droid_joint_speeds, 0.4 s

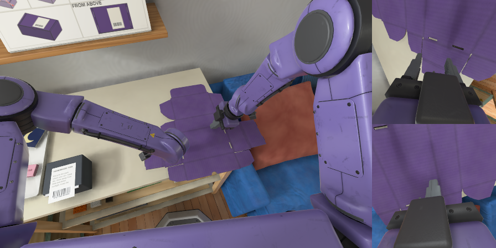R joints 134 -6 -1 112 -121 29 18, 486 -165 824, 16 33 -93, 98 7 19, 0. L joints 100 16 60 120 -97 -87 55, 416 20 832, 47 5 -88, -88 -10 -47, 60. Torso joints 723. Base. Head -6 57. Camera 119 -7 1426, 54 -6 -84, -11 -99 0

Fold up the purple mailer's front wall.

[-0.17, -0.13, 0.13, -0.21, -0.27, 0.50, 0.26, 1.00, -0.03, -0.63, 0.08, 0.05, 0.28, -0.32, 0.72, 0.36, 0.004, 0.000, 0.000, 0.000, 0.00, 0.00]
